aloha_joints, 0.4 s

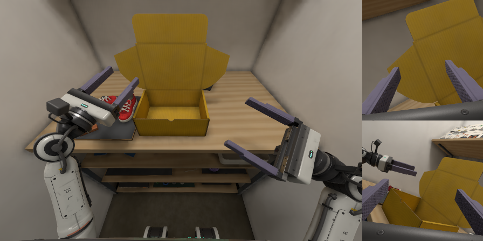R joints -8 -1 32 135 -75 82 -73, 364 -152 1038, 47 85 24, 79 -53 32, 128. L joints 4 -1 12 136 -134 48 -45, 531 201 1076, 92 -34 19, -29 -92 -25, 86. Torso joints 296. Base. Camera 150 1 1265, 69 1 -72, 1 -100 0
[0.069, -0.021, 0.211, 2.374, -2.342, 0.840, -0.784, 0.67, -0.139, -0.020, 0.560, 2.351, -1.301, 1.426, -1.266, 1.00, 0.296, 0.000, 0.000, 0.000]

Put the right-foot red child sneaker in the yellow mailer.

[0.095, 0.108, 0.316, 2.314, -2.246, 1.005, -0.689, 0.67, 0.067, 0.205, 0.508, 2.195, -1.342, 1.451, -1.099, 1.00, 0.296, 0.000, 0.000, 0.000]
